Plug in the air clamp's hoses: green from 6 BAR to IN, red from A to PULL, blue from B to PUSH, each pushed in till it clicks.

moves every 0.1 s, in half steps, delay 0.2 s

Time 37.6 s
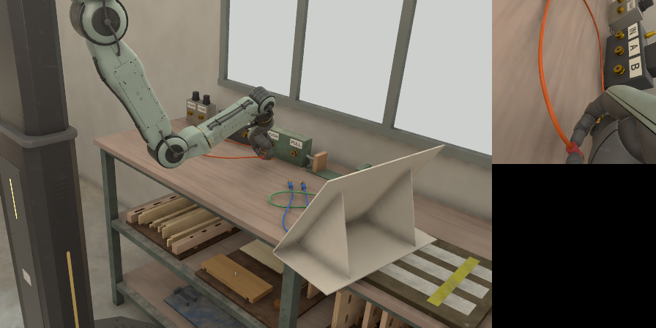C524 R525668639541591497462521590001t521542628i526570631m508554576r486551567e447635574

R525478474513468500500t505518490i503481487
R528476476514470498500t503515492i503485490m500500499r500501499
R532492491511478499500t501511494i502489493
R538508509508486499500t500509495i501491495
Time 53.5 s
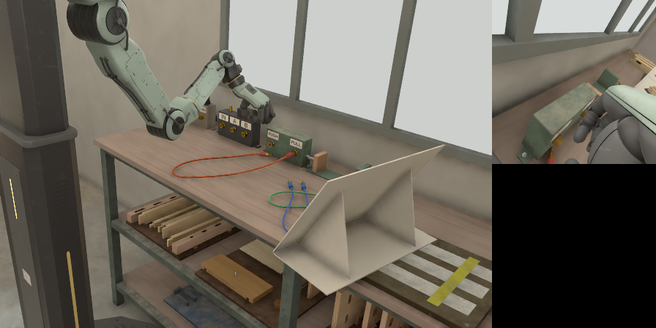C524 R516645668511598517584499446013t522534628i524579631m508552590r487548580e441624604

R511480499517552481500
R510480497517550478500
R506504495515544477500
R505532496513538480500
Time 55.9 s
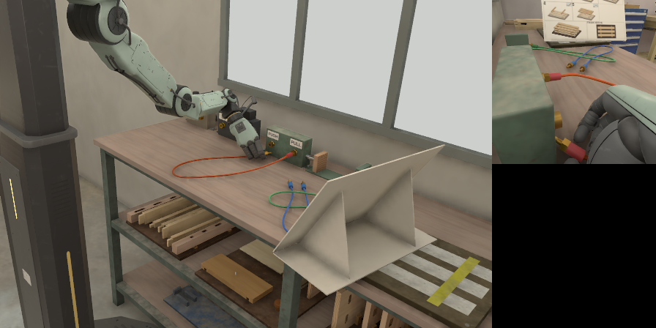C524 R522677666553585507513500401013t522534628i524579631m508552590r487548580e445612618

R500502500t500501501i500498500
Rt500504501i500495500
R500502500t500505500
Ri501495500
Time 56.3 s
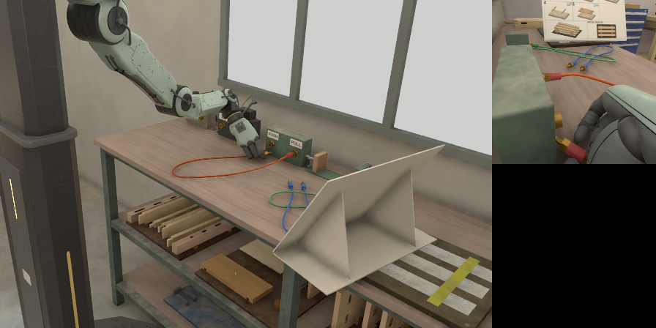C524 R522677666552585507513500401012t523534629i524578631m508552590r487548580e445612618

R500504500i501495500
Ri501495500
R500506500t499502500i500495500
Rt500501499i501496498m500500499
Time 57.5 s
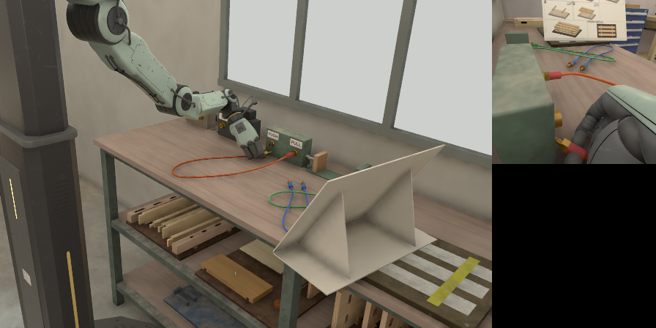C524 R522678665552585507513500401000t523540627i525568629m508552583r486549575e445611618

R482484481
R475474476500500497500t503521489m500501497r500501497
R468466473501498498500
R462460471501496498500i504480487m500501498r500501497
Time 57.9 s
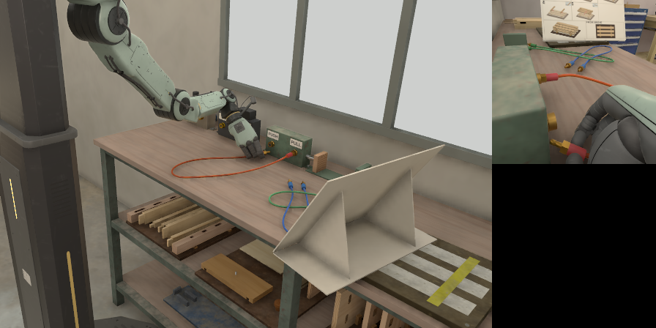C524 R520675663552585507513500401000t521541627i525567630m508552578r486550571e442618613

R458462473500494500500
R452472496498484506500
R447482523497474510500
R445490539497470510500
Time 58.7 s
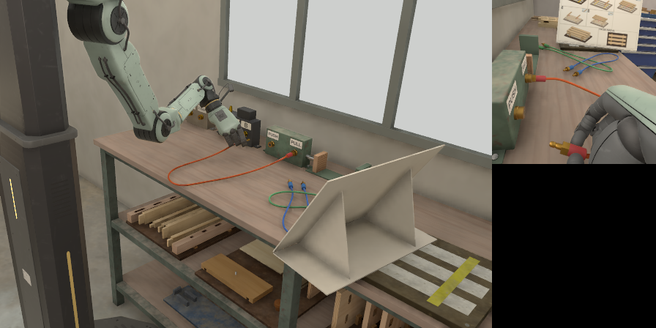C524 R501666665542589519537502407000t520541627i525567630m508553576r486551568e430629603

R455500546497468510500t503510496i502489494m500500499
R456500544496468512500t503510496
R458498546496468512500m500500501r500500501
R462500544496472509500
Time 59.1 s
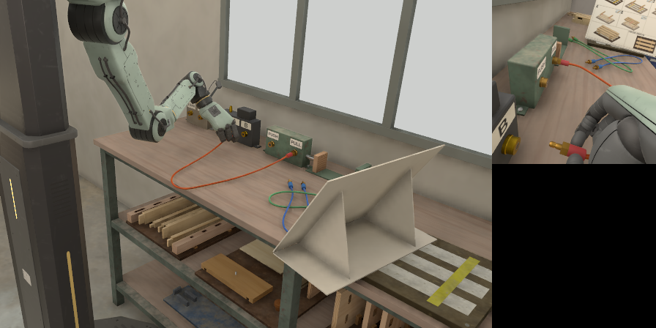C524 R489666677527593525561503421001t520541628i524568631m508554574r486552566e426629604

R468502541497476508500
R488506536498482506500
R507508530499490504500
R511506519t504513495i503487493
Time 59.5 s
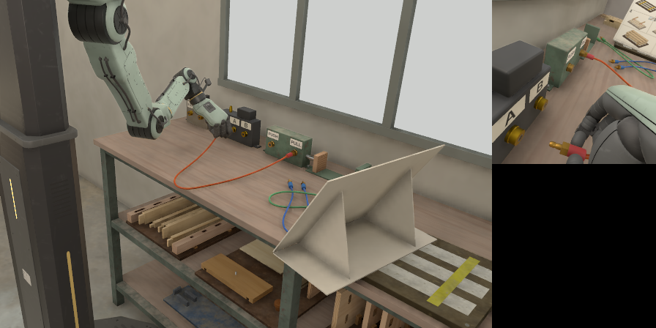C524 R481666686517595526574505433001t520540628i524568631m508554575r486552567e424627607

Rt504515493i503485491
hold
Rt503510496i500489494r500500499
hold
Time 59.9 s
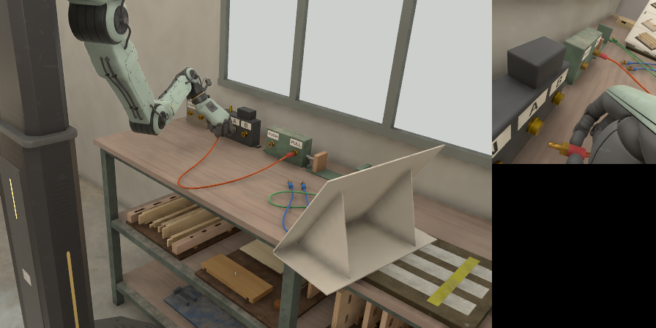C524 R482668690514596526577506437001t521541628i527567631m508555575r486552567e425625609

R503500502500506500500
R505498504500512500500
R504496505500518500500
R505498506499522502500
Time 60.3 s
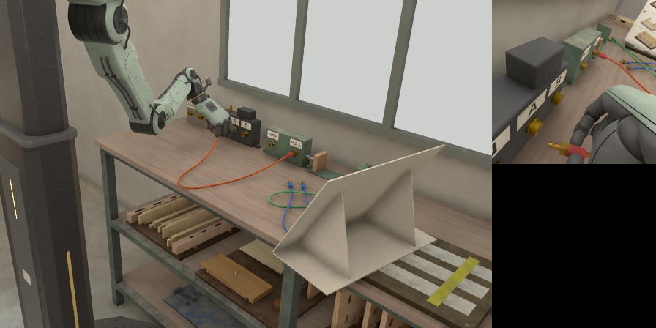C524 R482668690514596526576506435001t520541628i526568632m508555575r486552566e426625610

R505498506499524502500
R505496506499524502500t503511496i501488493r500500501
R505496506500520500500t503510496i501489493
R505498504500514500500
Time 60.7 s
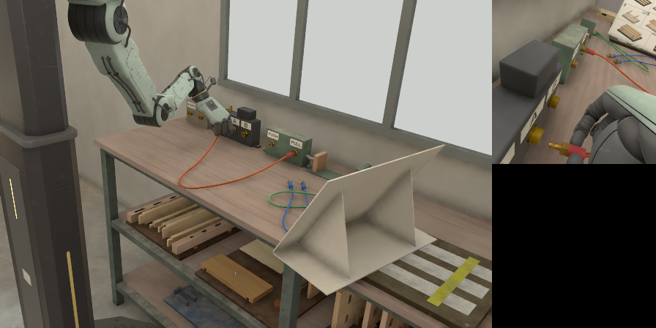C524 R483667691518596523565506424001t520541628i526568632m508555575r486552566e428620616

R503498500499508502500i502489494
hold
R500500500
hold
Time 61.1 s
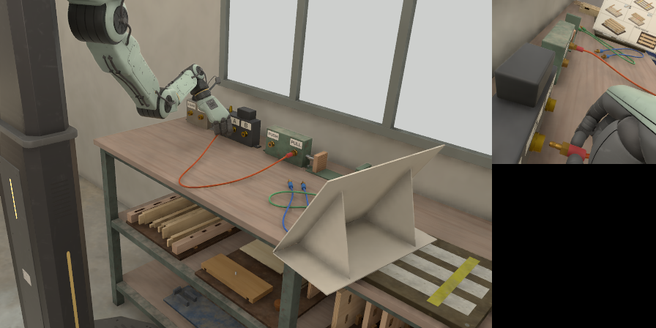C524 R484667692520596520555506417001t520540628i524568631m508555575r486552567e429615621

hold
R500500500501498498500
R500500500502494497500
R500500500502490497500
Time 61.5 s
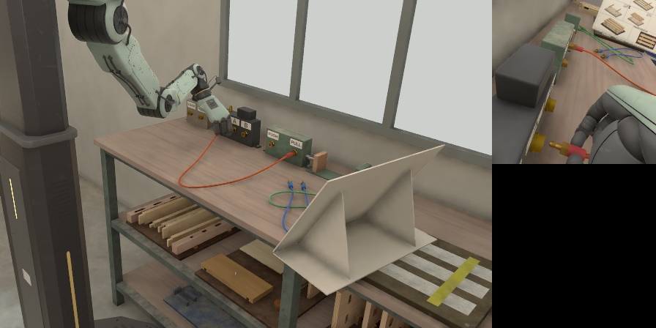C524 R484667692520596521556506417001t520540628i524568632m508555575r486552567e429615621

R500500500504488495500
R502500501504490495500
R500500500502492497500
hold
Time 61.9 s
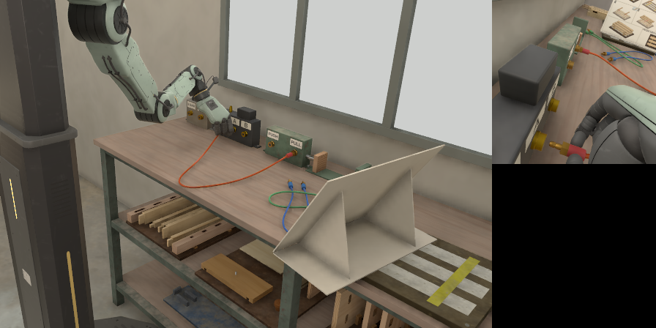C524 R484667692521595525562507422001t520540628i524568632m508555575r486552567e428619617

R500500500
hold
hold
R503500502
R506500505
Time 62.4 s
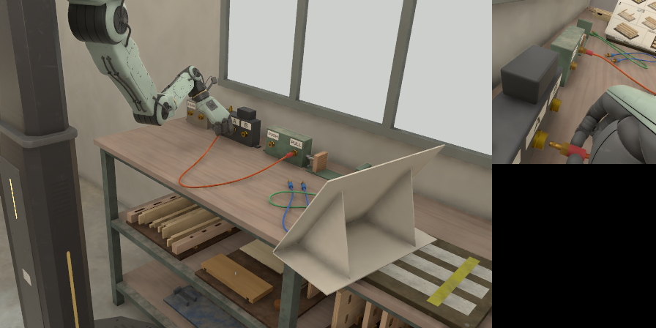C524 R484667693521594525564506423001t520540628i524568632m508555575r486552567e427620616

R506500505
R506500505500498503500
R508498506
R508498506
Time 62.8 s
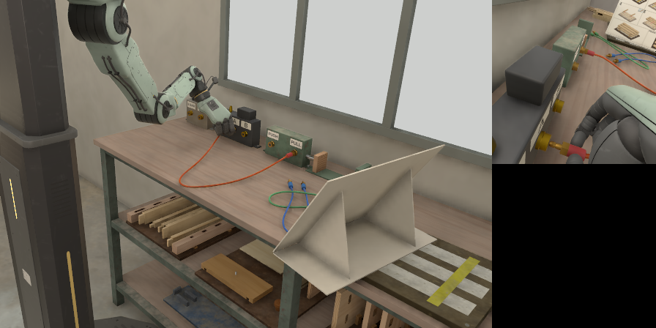C524 R486667693521594525564507423001t520540628i524568632m508555575r486552567e428619617

R507500508
R507500508t504512495i503488493
Rt504514494i503486491
Rt504516493i503484490
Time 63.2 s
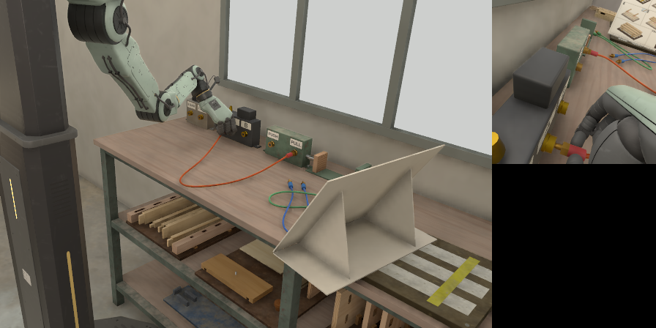C524 R487667695520595526564507424001t520541628i524568632m508555575r486552567e429617618

Rt504518491i502482488
Rt505520490i503480487
Rt505521489i503478485
R504500505i504478485
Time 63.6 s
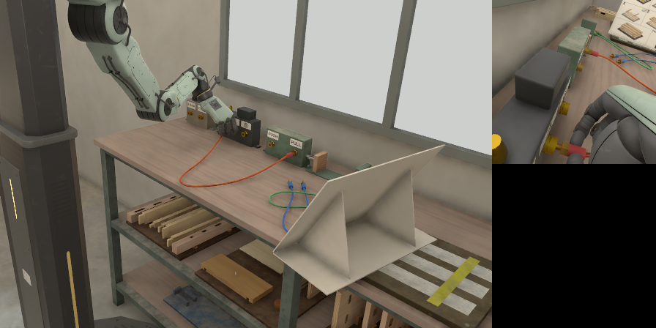C524 R487667695520595526564507424001t520541628i525568631m508555575r486552567e429617619

R507500510
R509498512
R509498512
R509498514
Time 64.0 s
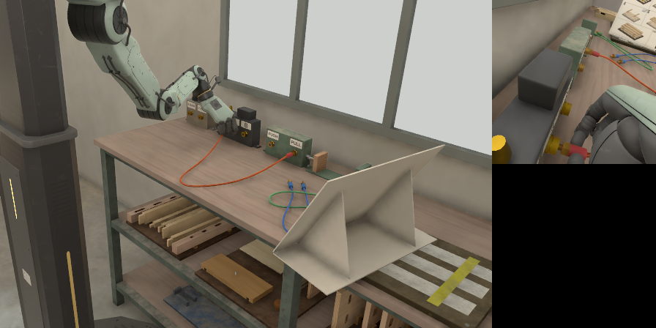C524 R488667696520595526564507424000t519542627i525568631m508555575r486552567e430616619

R512500514
R510500513
R510498513
hold
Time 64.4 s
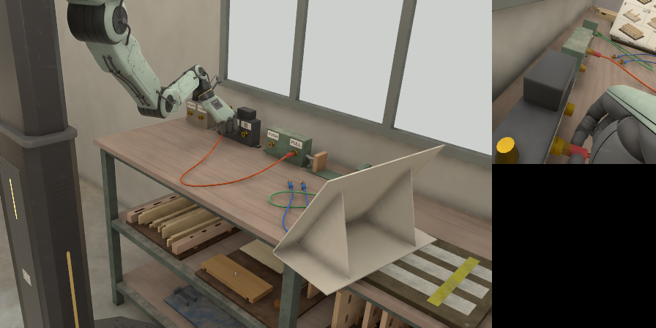C524 R489667697520595526564507424000t519542627i525568631m508555575r486552567e430615621

hold
R505498506
R500498503
R499500502
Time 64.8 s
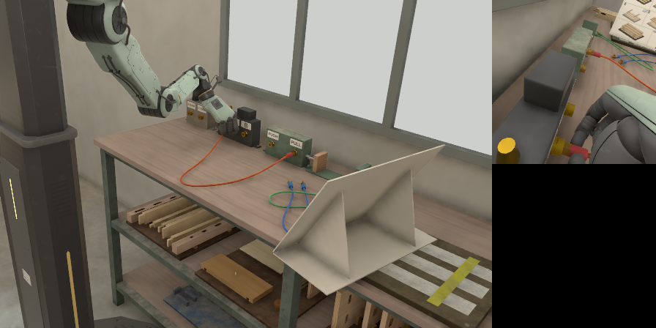C524 R489667697520594526564507424000t519542627i525568631m508555575r486552567e430615621

R498500499
hold
hold
R500498500t504516492i503483490
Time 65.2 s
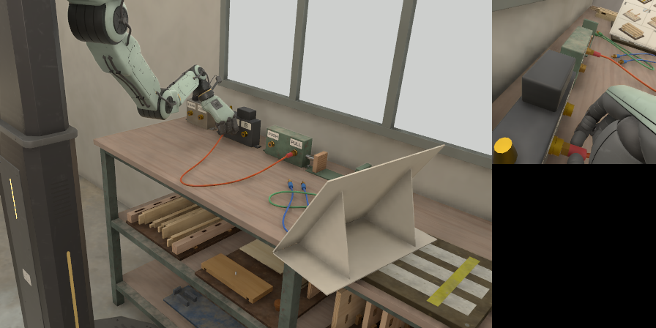C524 R489667696520595526564507424000t520542628i525568631m508555575r486552567e430616620

Rt501506498i501494497
Rt500499500i500499500
R500498500i500500499
Rt500499499i500500499
Ri500500499
Rt501498499i500502499
Rt501493502i499508499m500499504r500498503
R498494499t502489502i498512498m500499507r500497507
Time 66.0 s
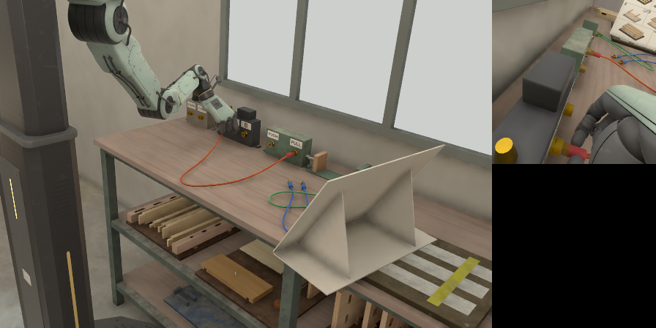C524 R489667696520595526564507424004t519539627i525570631m508555575r486552567e430615620

R495486496t502494501i499509499m500500507r500497508
R495476494t502499500i500503500m500500507r500498508
R493468492t501503500i500499501m500500506r500499506
R493464492t501503500m500499506
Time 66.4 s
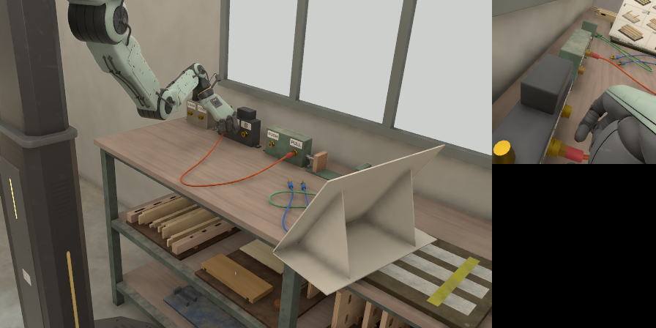C524 R488665696520595526564507424018t521530629i523581630m508554582r486549575e430616620

R493466492t500502500
R496480495
hold
hold
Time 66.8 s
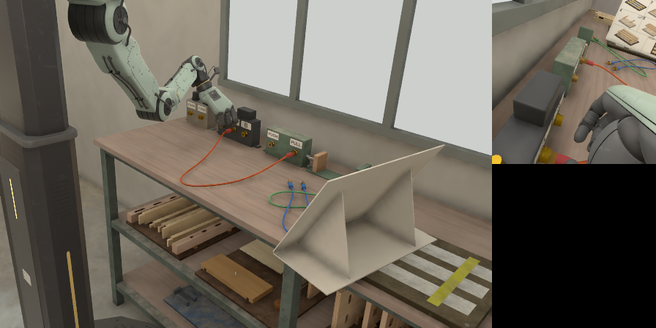C524 R486657694520595526564508424013t522533629i523579631m508553589r486548579e429617619

R500470500501498498500
R504444498502496497500
R529454482501492506500
R558482464498488516500
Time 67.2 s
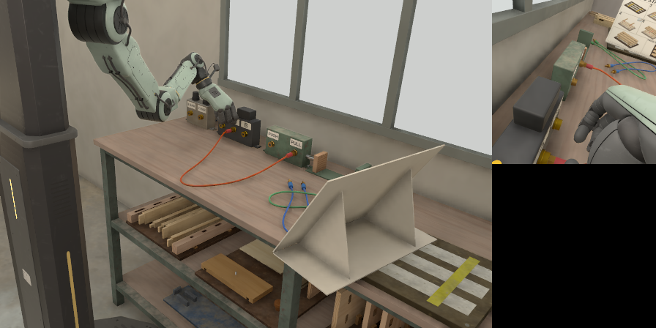C524 R487651694520594527566507425013t522533629i523579631m508553589r486548579e429617619

R576510450500484520500
R582526442504480521500
R580528435507478518500
R576524430507476513500
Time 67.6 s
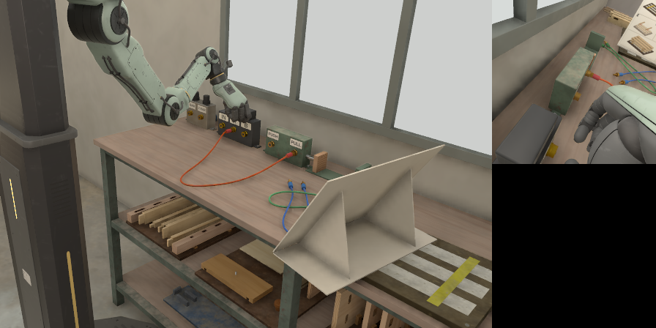C524 R499651686506596528572515432013t522533629i523579631m508553589r486548579e436619614

R574520426509476512500
R572516422511476509500
R566512417514476505500
R560508412513476503500
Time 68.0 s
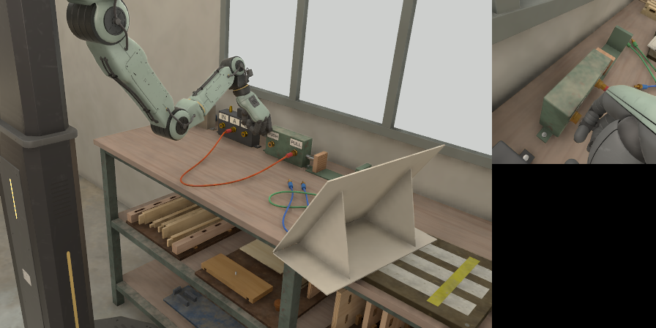C524 R515656670490594534580528447013t522533629i523579631m508553589r486548579e445625601

R555500411514476498500
R551496410515476494500
R546492407514476491500
R540488405514478488500
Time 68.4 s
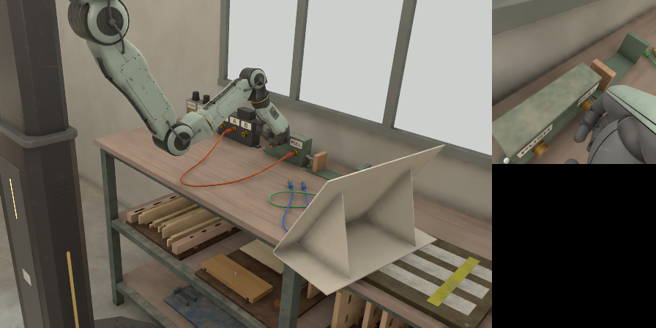C524 R529656649482589542589533470013t522533629i523579631m508553589r486548579e449632582

R534484403512480484500
R528480401512480481500
R521476403511482479500
R518472403509484474500
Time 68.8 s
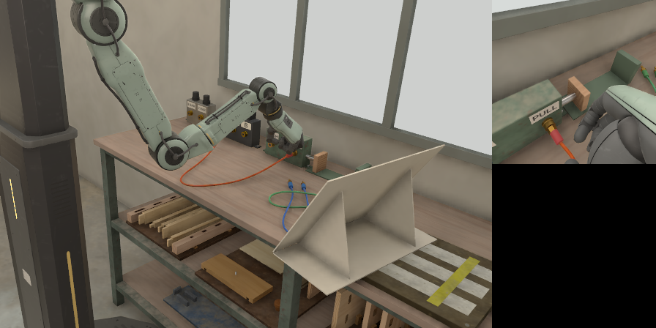C524 R537653628484586548596524488013t522533629i523579631m508553589r486548579e446637568

R513470404508484473500
R508476408505486474500
R505520434503492480500
R502566464503496490500
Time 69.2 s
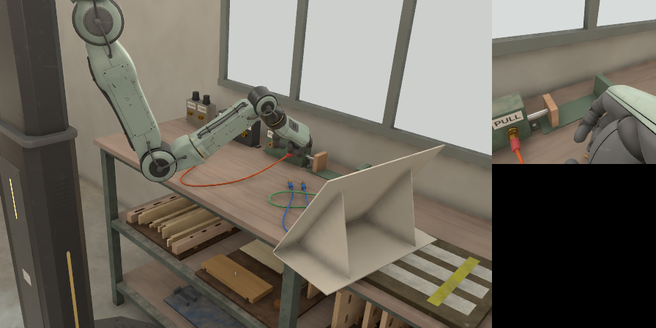C524 R541646606495585552600505501013t522533629i523579631m508553589r486548579e440640557

R500586487501500496500
R500584497
R500568500
R500550500500500500500
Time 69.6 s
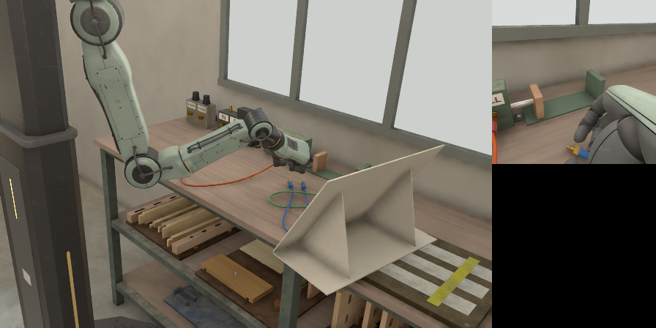C524 R541662602499585553600499503013t522533629i523579631m508553589r486548579e431643554

R500526500
hold
hold
hold
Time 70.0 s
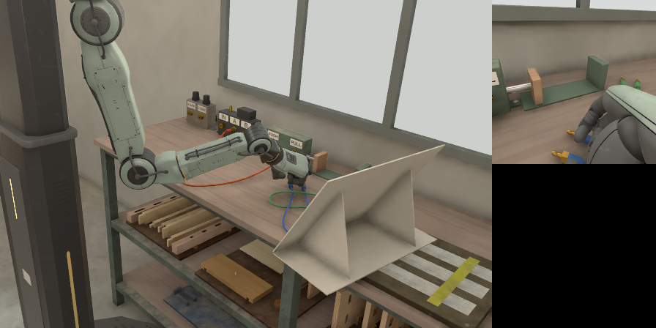C524 R541669602499585553600499503013t522533629i523579631m508553589r486548579e429643554

R502510501501500496500
R504522501500500490500
R504528498501500488500
R501524498501500488500
R491518498
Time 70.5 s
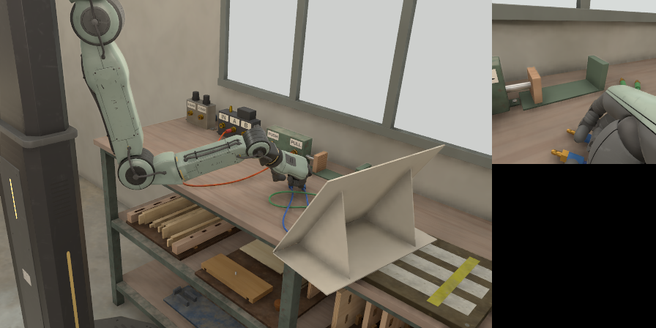C524 R542672602503585553600495503013t522533629i523579631m508553589r486548579e426644553

R481514498500500500500
R480512500500500510500
R483510499499502517500
R490506500499500514500
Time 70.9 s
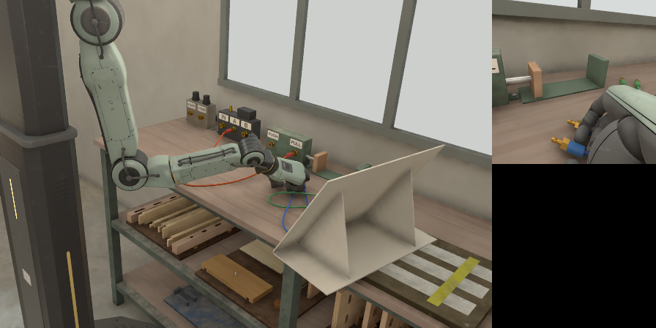C524 R540676601505585553600492504013t522533629i523579631m508553589r486548579e423644553

hold
Rr501500501
hold
hold
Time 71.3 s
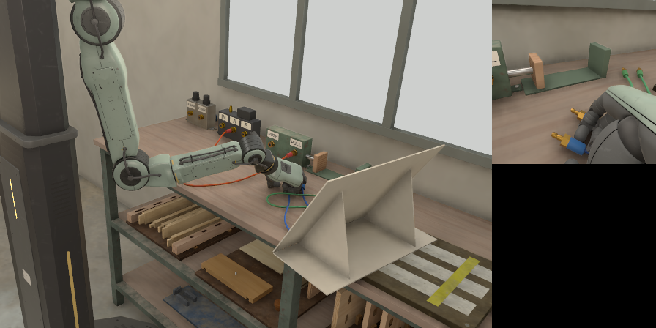C524 R538677601498585553600500504013t522534629i523579631m508553589r486548579e425644553

hold
R500504500t500501500i500498500
Rt500505500i500495500
R500504500
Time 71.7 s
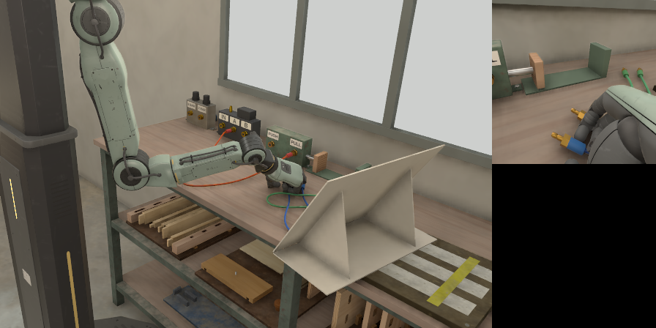C524 R538677601498585552600500504013t522534629i523579631m508553589r487548580e425644553

Ri501495500
Ri501495500
R500506500i501495500
Rt500501500i501495500
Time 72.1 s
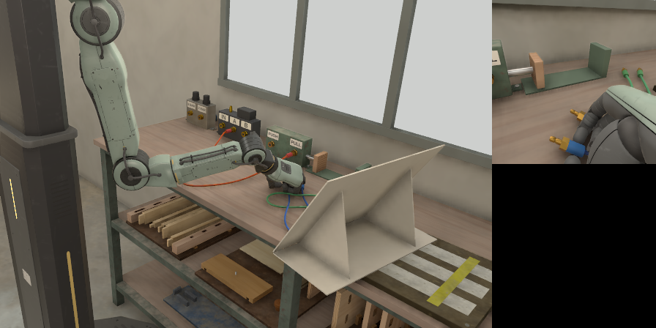C524 R538677601498585552600500504006t522538629i524574631m508553589r487548580e425644553

R500508500t500502500i501494500r499500500
Rt500499499i500499499
Rt500508496i501491495m500500498r500501498
R499510502t502517492i503484490m500500496r500500496
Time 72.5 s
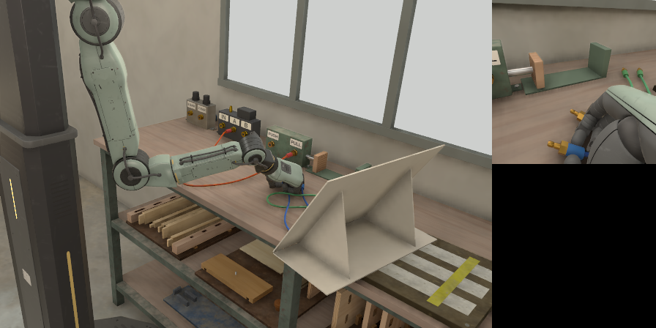C524 R538677601498585552600500504003t523539629i525569632m508553589r487548580e425644553

Rt502523489i504479487
Rm500500496r500500497
Rm500500496r500500497
R500506500m500500496r500500497
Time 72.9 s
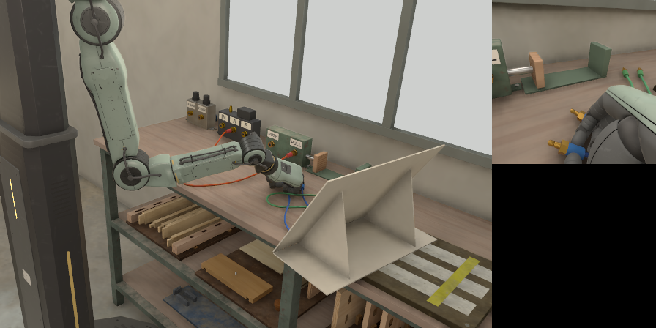C524 R538678601498585552600500504000t523541627i525567630m508553585r486548576e425644553

Rm500500496r500500497
Rm500500496r500501497
hold
Ri504480487m500500497r500501497
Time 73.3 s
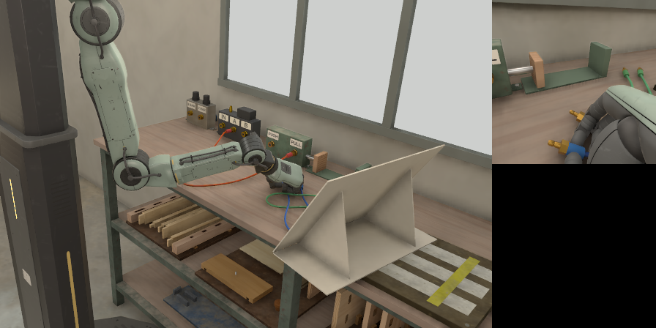C524 R538678601498585552600500504000t523541627i525568630m508553581r486549573e425644553

R500486500
R500456500m500501498r500501497
R500426500t503519491i504482489m500501498r500501497
R499410502t502515493i503485492m500501498
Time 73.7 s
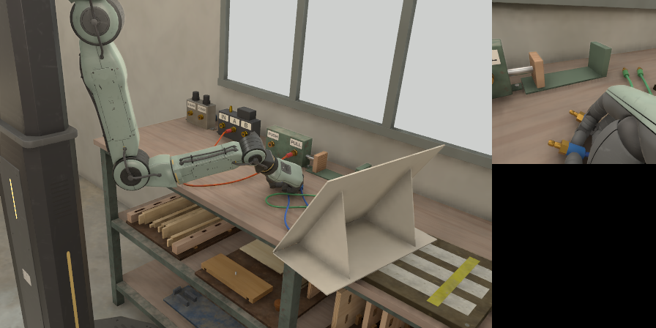C524 R538675601498585552600500504000t522541628i525568630m508553577r486550570e425644553

R494420518502502507500r500501498
R487442543502504517500t502517492i503483490
R479472567503506525500t503519490i504481488r500501500
R472496582503508530500t503521489i504479487m500500501
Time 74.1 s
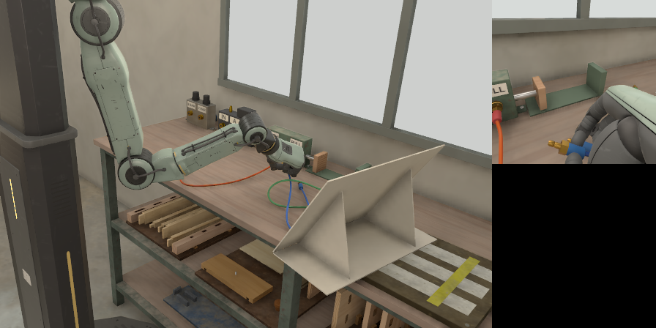C524 R537660603497585553600502502001t522541628i525568631m508554575r486551567e429643554

R466508587500512533500i503479486
R462508586499514532500
R457506586497516530500
R454506583495518529500
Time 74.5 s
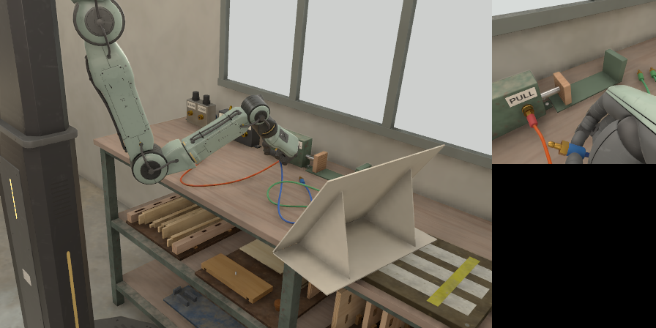C524 R529657622481581555596526494001t522541628i525568631m508554576r486552567e437641562

R451502581492518527500
R448502578491520526500
R446500574490524523500
R443498572490524520500
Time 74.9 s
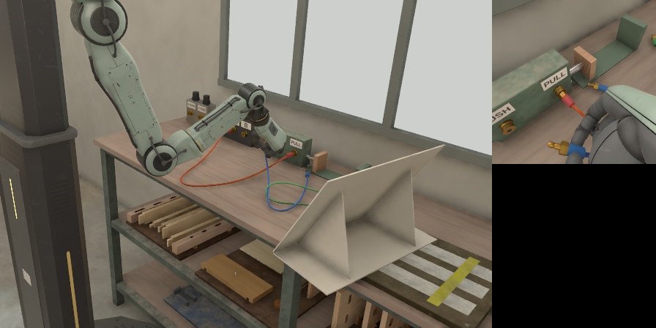C524 R520658638473579555588543481001t521541628i525568631m508554576r486552567e440639569

R438494568488526519500
R436492564486528515500
R433490562490528510500
R425490561495530504500
